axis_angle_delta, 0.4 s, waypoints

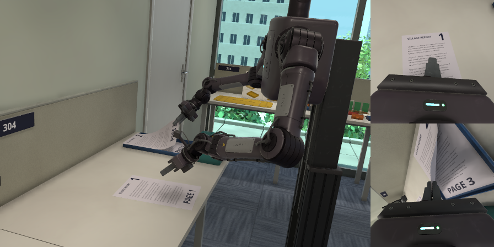R 493 -515 130, 59 43 -68, -55 -40 -73, 2. L 463 45 83, 68 -24 -69, -33 -94 0, 0. Base. Camera 305 1292 602, 7 -97 -25, -99 -10 9

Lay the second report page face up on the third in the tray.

right position: -3.0 -1.5 -5.1; rotation: 0.11 -0.15 -0.98 2.2; gripper: 0.0
left position: 0.0 0.1 0.1; rotation: 0.65 -0.66 -0.37 0.4; gripper: 0.1
base: 0.0 0.0 0.0
